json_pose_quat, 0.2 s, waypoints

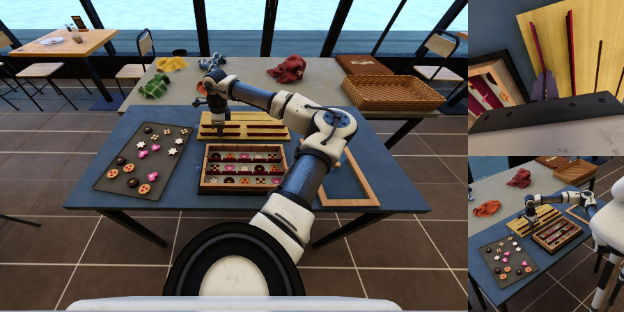R 763 58 16, 0 0 -100, 100 -1 0, 4. Base. Head 0 52. Camera 246 0 511, 62 0 -78, 0 -100 0
{"arm": {"position": [0.763, 0.058, 0.016], "rotation": [0.001, 0.711, 0.704, 0.002], "gripper": 0.004}, "base": [0.000, 0.000, 0.000], "head": [0.000, 0.900]}

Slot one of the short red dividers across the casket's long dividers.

{"arm": {"gripper": 0.000}}
